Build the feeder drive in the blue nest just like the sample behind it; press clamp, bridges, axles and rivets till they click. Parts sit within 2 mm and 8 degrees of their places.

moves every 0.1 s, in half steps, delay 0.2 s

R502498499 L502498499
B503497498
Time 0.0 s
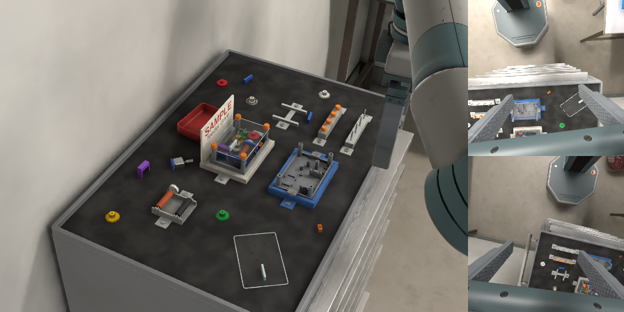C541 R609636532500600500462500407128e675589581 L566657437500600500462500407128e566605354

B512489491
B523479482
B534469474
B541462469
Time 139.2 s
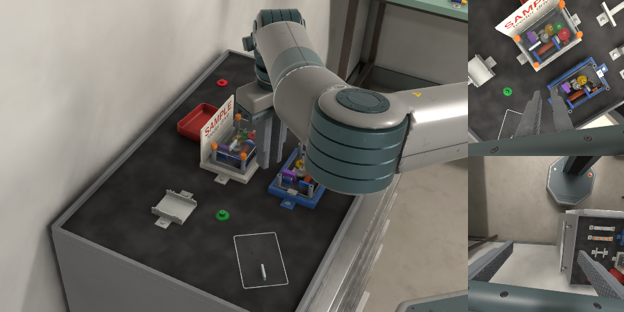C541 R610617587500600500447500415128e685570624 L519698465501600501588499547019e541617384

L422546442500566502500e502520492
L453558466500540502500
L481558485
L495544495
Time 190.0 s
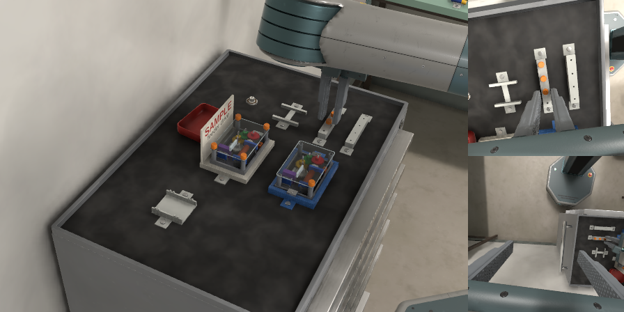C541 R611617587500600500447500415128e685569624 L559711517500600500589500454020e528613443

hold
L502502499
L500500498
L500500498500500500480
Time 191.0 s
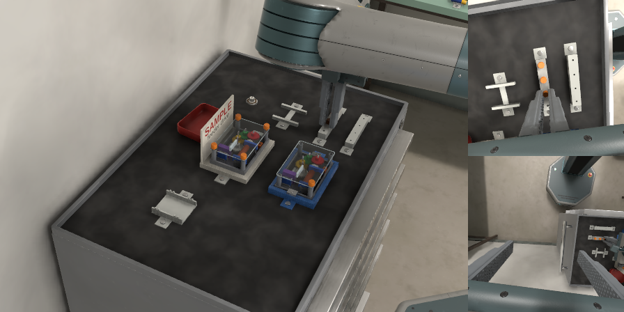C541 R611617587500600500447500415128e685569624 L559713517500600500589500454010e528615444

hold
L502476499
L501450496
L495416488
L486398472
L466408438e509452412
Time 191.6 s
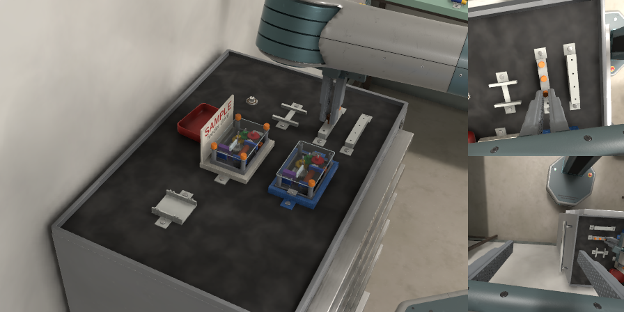C541 R611617587500600500447500415128e685569624 L558707516500600500589500454010e529611442

L445434404e510472377
L428466375e513494353
L418486363e519514340
L415496358e526524342
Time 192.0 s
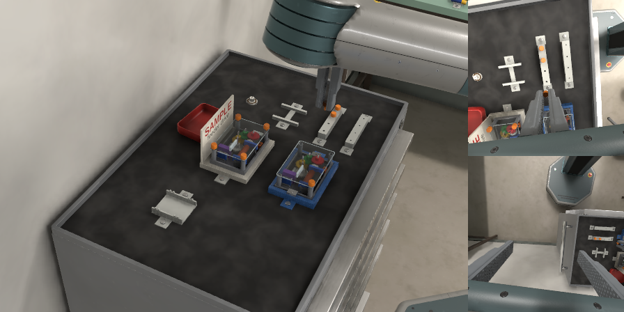C541 R611617587500600500447500415128e685570624 L551695504500600501589500454010e530605424

L417498360e533530348
L422498366e539532359
L429500378e540532378
L445514404e532530411
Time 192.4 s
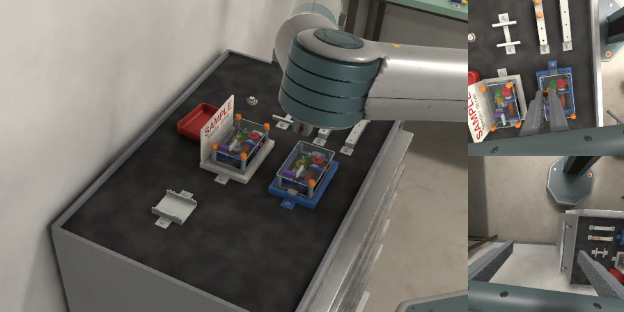C541 R611616587500600500447500415128e685569624 L537695482501600501589500454010e536609398

L462528435e521522449
L481536467e506518483
L493534488
L499522498
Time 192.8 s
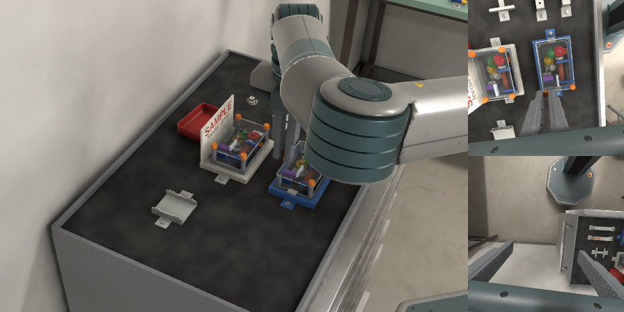C541 R611617587500600500447500415128e685570624 L530698469500600500589500454010e540614386

L502512500
hold
hold
hold
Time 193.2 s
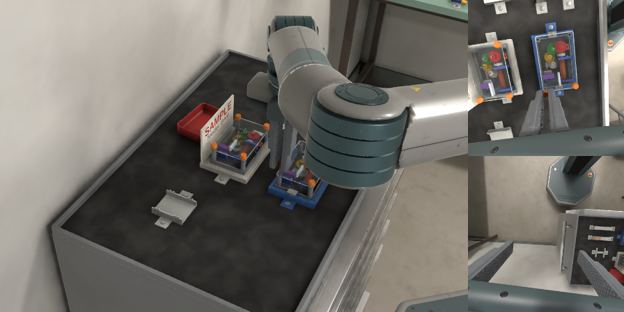C541 R611617587500600500447500415128e685570624 L529702469500600500589500454010e540615386

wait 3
L504496501
hold
hold
L501500502
L501502502
L501514502
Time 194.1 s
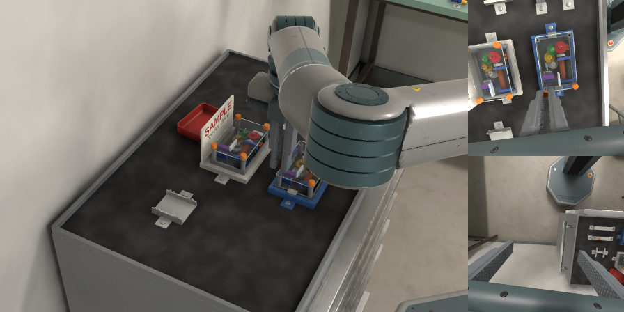C541 R611617587500600500447500415128e685570624 L530701469500600500589500454010e540615387

L502524500
L502530499
L502528499
L502524499
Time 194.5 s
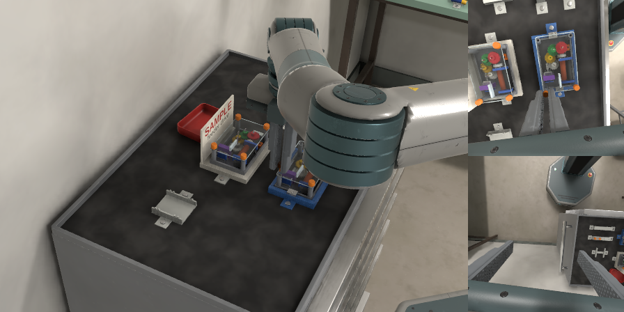C541 R611617587500600500447500415128e685570624 L529704469500600500589500454010e539616387

L502522500
hold
L502518500
hold
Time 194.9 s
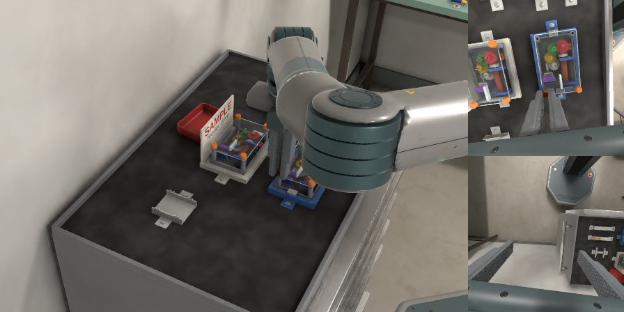C541 R611616587500600500447500415128e685570624 L529707469500600500589500454010e539617387

hold
L504510501
L504502501
L504498501
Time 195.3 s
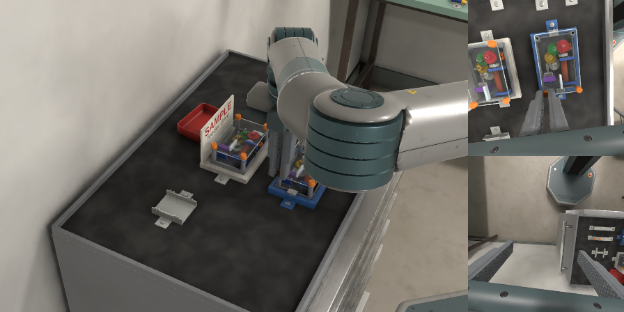C541 R611617587500600500447500415128e684570624 L529707469500600500589500454010e539617388

L504494501
hold
hold
hold
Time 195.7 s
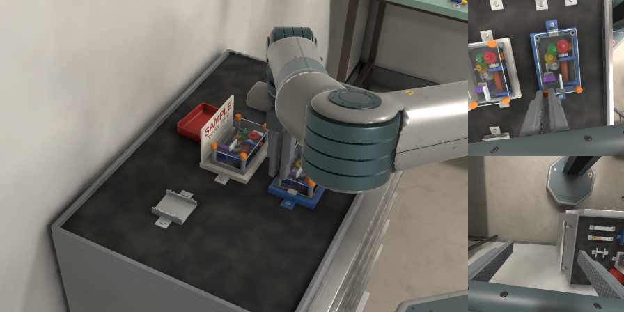C541 R610617587500600500447500415128e685570623 L529707469500600500589500454010e539617387

L504494501502500500510
L504494501502500500505
hold
hold
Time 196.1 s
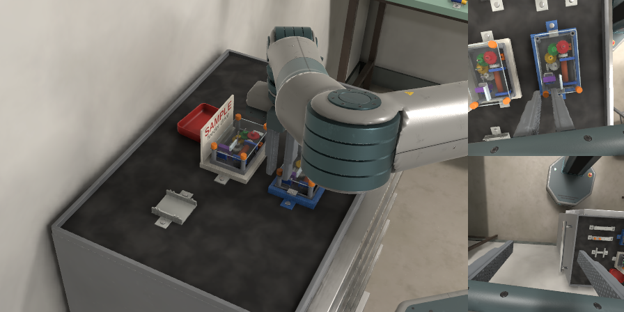C541 R611616587500600500447500415128e685570623 L529706469500600500589500454016e539617387

L502486500
L502462500
L514442520500500500505e496470516
L533434549e486454548
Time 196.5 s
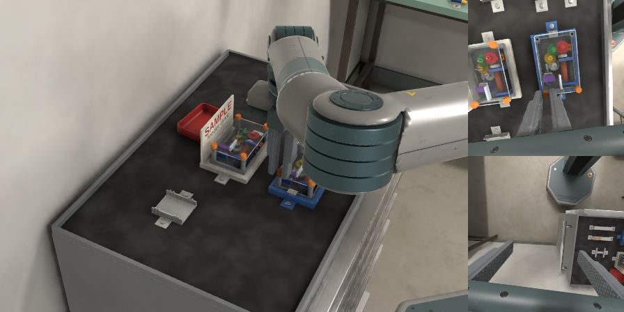C541 R611617587500600500447500415128e685570624 L529704469500600501589500454015e539617387

L555444586
L574466617
L584484636
L591494644e461470668
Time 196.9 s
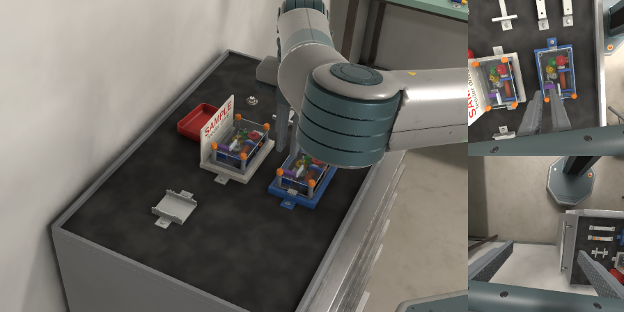C541 R611616587500600500447500415128e685570624 L536695480500600501589501454015e536610397

L592498646500500500500e469472676
L594496646e481474679
L591506640e490488675
L586522630e499504664
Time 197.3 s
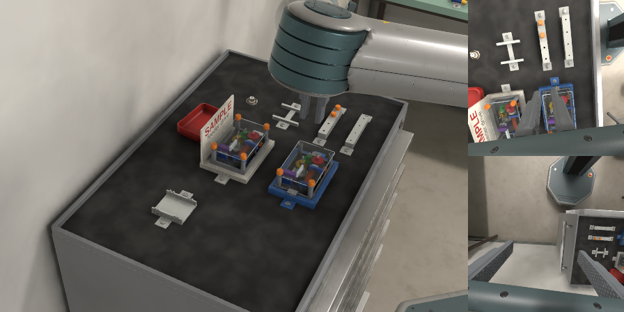C541 R611617587500600500447500415128e685569624 L550695503500600500589500454020e530605424

L568542603
L544556566
L521560532
L508552508
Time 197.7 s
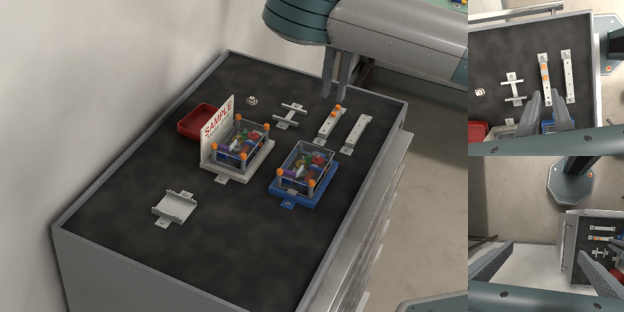C541 R611617587500600500447500415128e685570623 L561700522500600499589500454020e530606448

L502538499
hold
hold
hold
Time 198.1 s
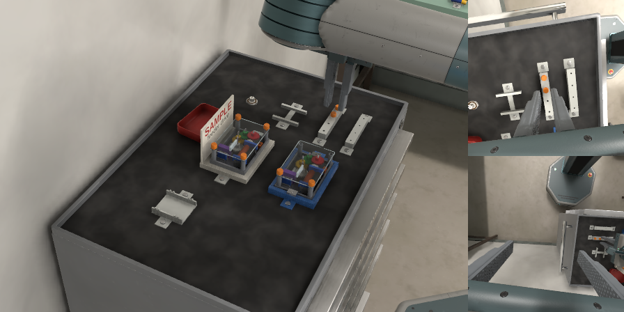C541 R611617587500600500447500415128e685570623 L562707523500600500589500454020e530611450

hold
hold
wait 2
L501498496
L499498496
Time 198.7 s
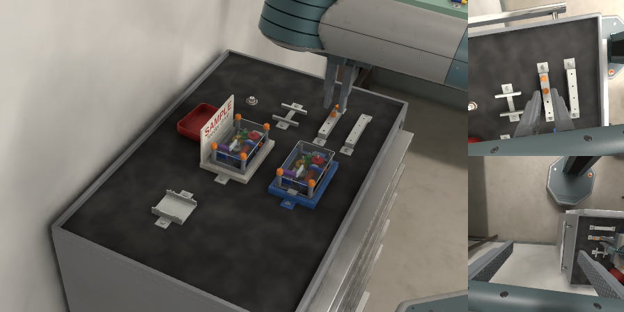C541 R611617587500600500447500415128e685570624 L562708523500600500589500454020e530611450

hold
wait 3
L503510497
L503520497
L503530497
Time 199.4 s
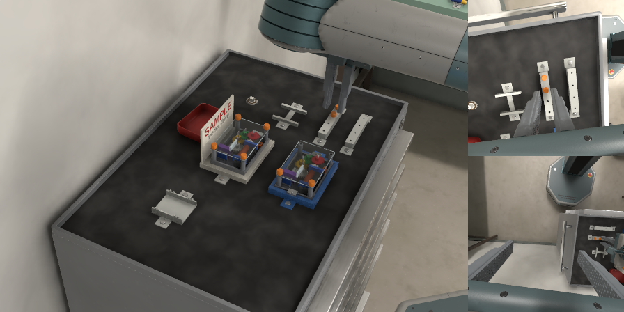C541 R611617587500600500447500415128e685570624 L562708523500600500589500454020e529611450

L502528499
L500522498
L500512498
hold
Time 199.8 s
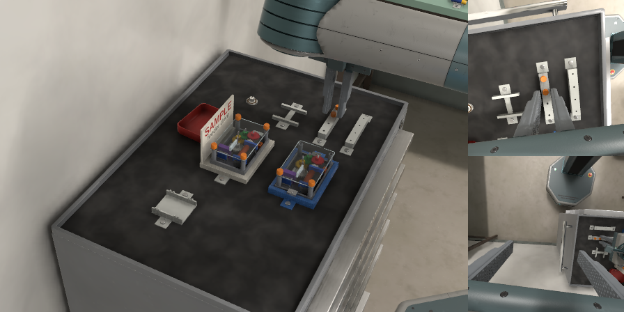C541 R611617587500600500447500415128e685570623 L562712523500600500589500454020e529614451

L502502499
hold
L502500499500500500480
hold
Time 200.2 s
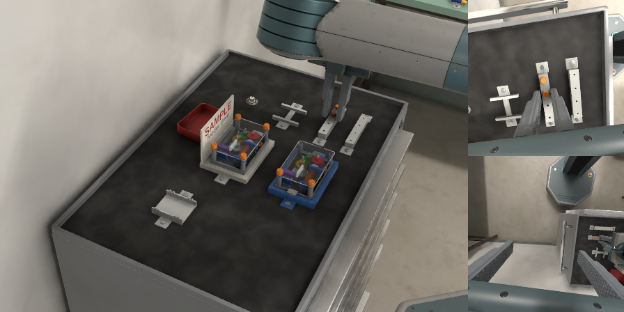C541 R611617587500600500447500415128e685570623 L562713523500600500589500454020e529615451

hold
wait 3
L500472498e504480501
L499444494e505462489
L490408481e507442465
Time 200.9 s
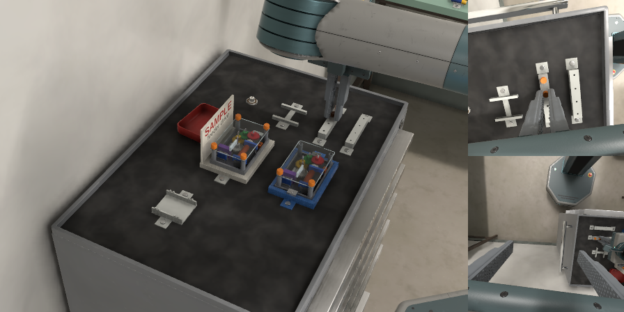C541 R611617587500600500447500415128e685570624 L562713523500600500589500454010e529615451

L477394459e506438434
L451410422e503456394
L428442390e502480358
L413474366e504504338
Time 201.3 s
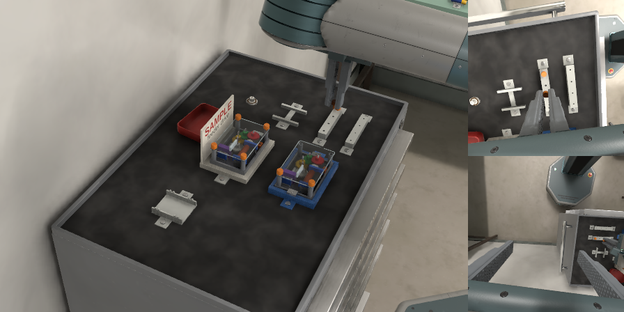C541 R611617587500600500447500415128e685570624 L560700520500600501589501454010e530605442

L412494363e510518342
L429510388e511522377
L450524420
L474534456
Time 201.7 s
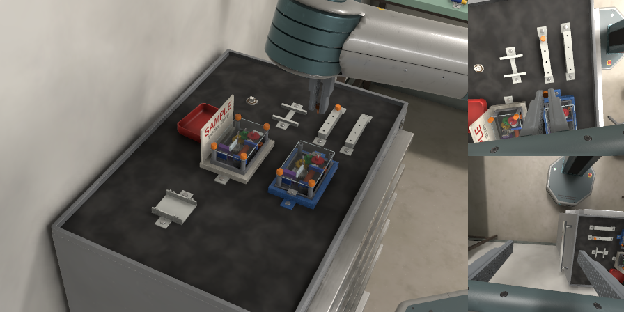C541 R611617587500600500447500415128e685570624 L546695500500600501589500454010e531606416

L488534481
L498526493
hold
hold
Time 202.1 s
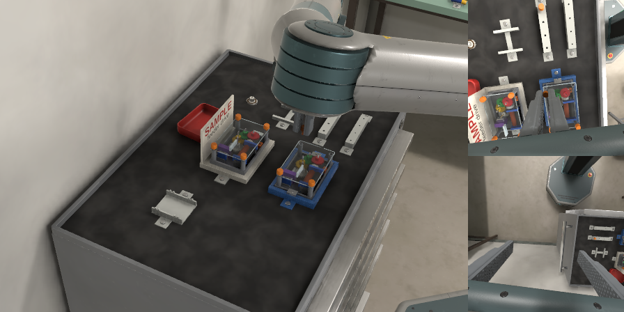C541 R611617587500600500447500415128e685570624 L541700492500600500589500454010e532610411

hold
hold
hold
L502498500
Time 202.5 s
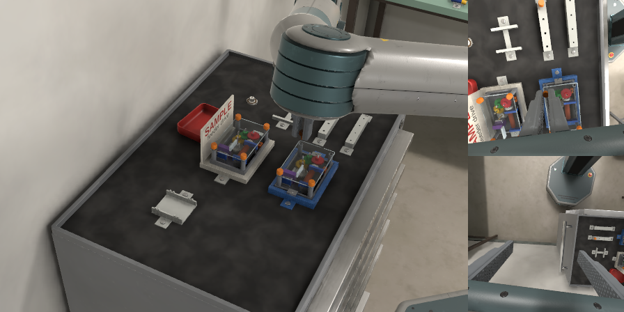C541 R611617587500600500447500415128e685570624 L541702492500600500589500454010e532610411

hold
L503498503
hold
hold
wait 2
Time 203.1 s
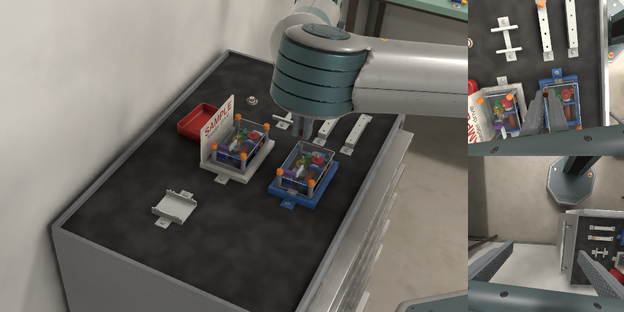C541 R611617587500600500447500415128e685570624 L541701492500600500589500454010e531610411

hold
L500502498
L500512498
L500524498
L502530499
L502530500
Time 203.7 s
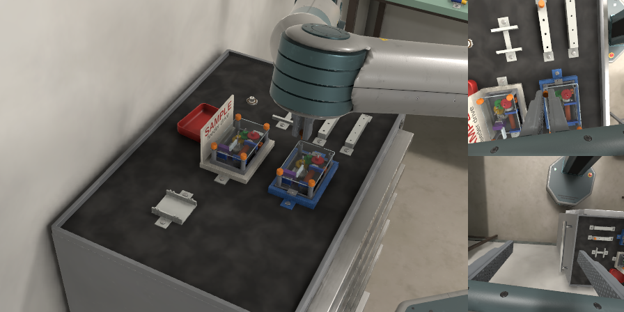C541 R611617587500600500447500415128e685570624 L541702492500600500589500454010e531611411

L502526500
L502522500
L502518500
hold
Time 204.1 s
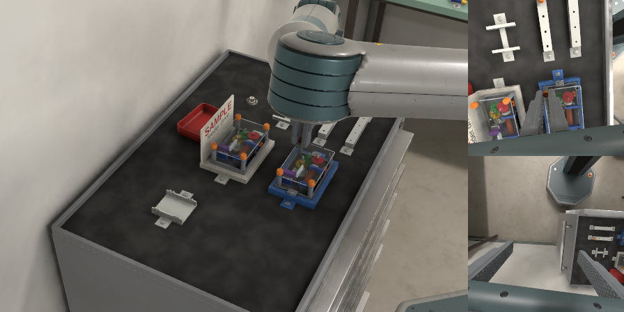C541 R611616587500600500447500415128e685569624 L541707492500600500589500454010e531613412

hold
hold
hold
hold
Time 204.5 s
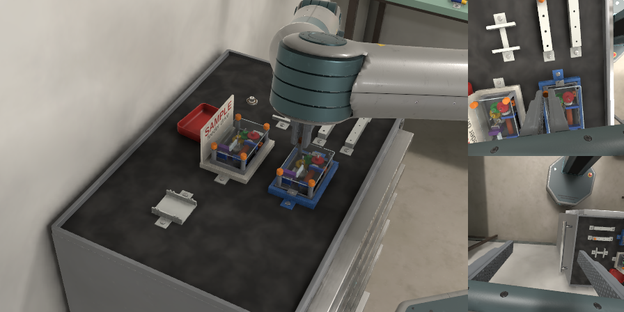C541 R611617587500600500447500415128e685570624 L541707492499600500589501454010e531614412

L502510500
L502502500
L502498500
L502494500
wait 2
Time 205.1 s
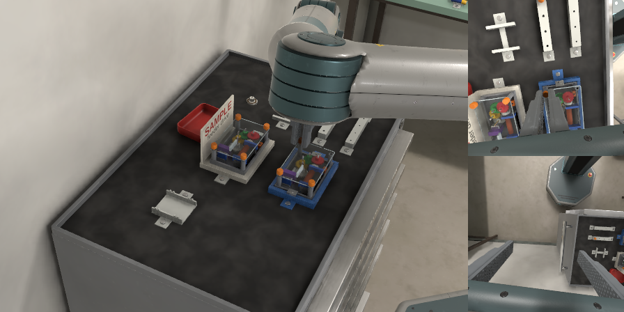C541 R611617587500600500447500415128e685570624 L541707492500600500589500454010e531614412

hold
L502494500502500500510
L502494500502500500505
L502496499500500500500
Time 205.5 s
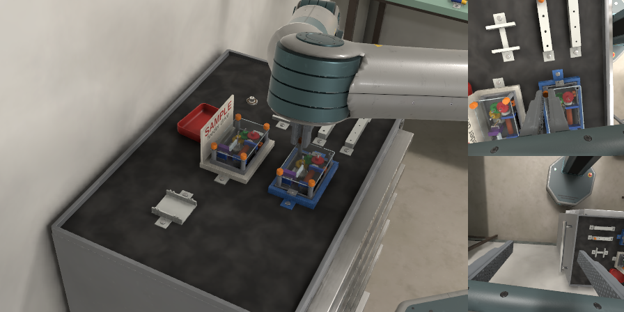C541 R611616587500600500447500415128e685570624 L541706492500600500589500454021e531614412

hold
L504486501
L505460503e503474503
L521446526500500500505e502464527
L544448562e495460571
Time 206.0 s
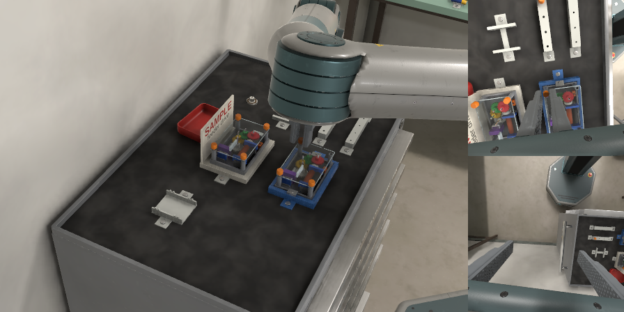C541 R611617587500600500447500415128e685570624 L541705493500600500589500454015e531612412

L571466604e490468627
L589482635e490476666
L596494647e497484680
L598504645e507494681
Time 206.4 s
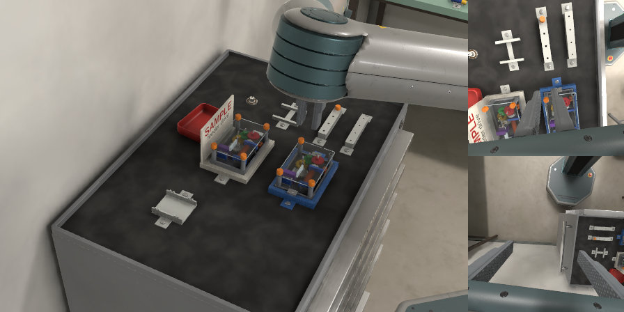C541 R611616587500600500447500415128e685570623 L548698503500600500589500454020e530606427

L586518622e512506653
L562540585
L536552546
L516554518
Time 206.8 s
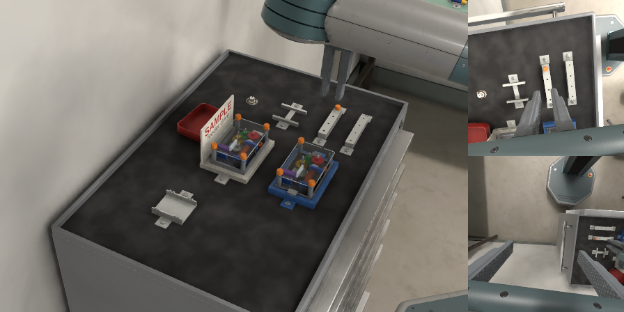C541 R611617588500600500447500415128e685570624 L562699525500600499589500454020e531606453

L505540503
hold
L500508498
hold
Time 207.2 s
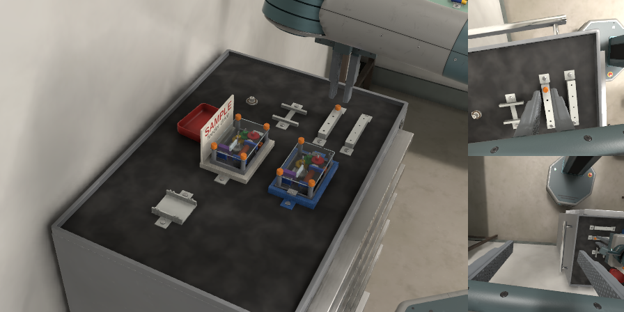C541 R611617587500600500447500415128e685570624 L565707529500600500589500454020e531611458

hold
hold
hold
hold
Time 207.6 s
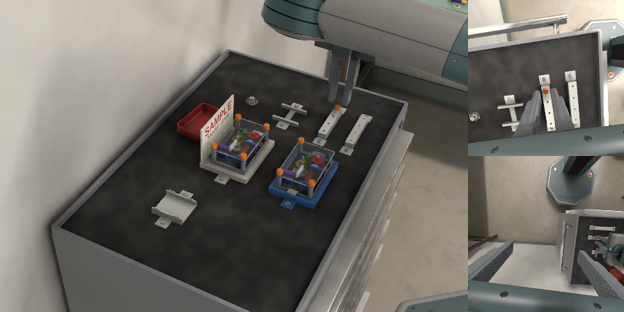C541 R611617587500600500447500415128e685570624 L565708530500600500589500454020e531611457

L501498496
L499498494
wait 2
L500500498
hold
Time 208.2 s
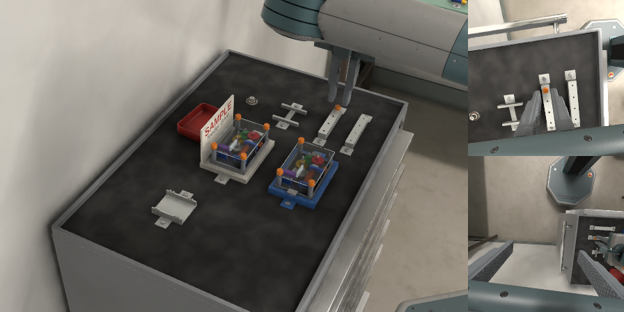C541 R611617587500600500447500415128e685570624 L565708529500600500589500454020e531611457

hold
L502510499
L502520499
L500528498
L500528498
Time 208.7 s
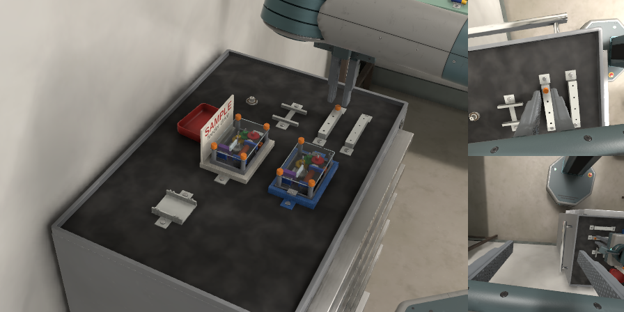C541 R611617587500600500447500415128e685570624 L565709529500600500589500454020e531612457

L500520498
L500512498
hold
hold
